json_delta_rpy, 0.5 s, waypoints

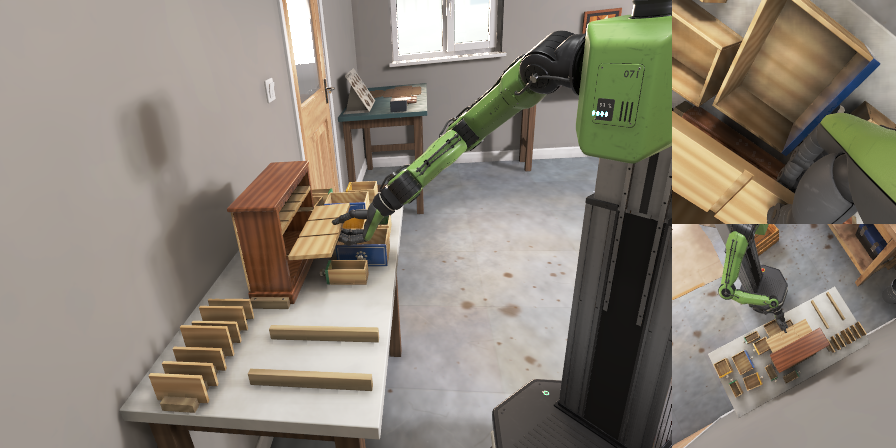R 422 -541 132, 73 -68 -5, -4 3 -100, 5, tips 15 34 124, 20 55 125, 5 53 125, -12 56 121. Base. Camera 989 427 663, -46 -78 -42, -83 54 -11

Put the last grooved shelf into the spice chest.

{"arm": {"position": {"x": 7.4, "y": -6.8, "z": -0.6}, "rotation": {"roll": 0.0, "pitch": 0.4, "yaw": 0.1}, "grip": 0.01, "thumb": {"thumb_x": 0.2, "thumb_y": 26.9, "thumb_z": -11.9}, "index": {"index_x": -0.2, "index_y": -17.9, "index_z": -7.9}, "middle": {"middle_x": 0.5, "middle_y": -8.1, "middle_z": -3.9}, "ring": {"ring_x": 0.8, "ring_y": -1.5, "ring_z": -0.6}}}
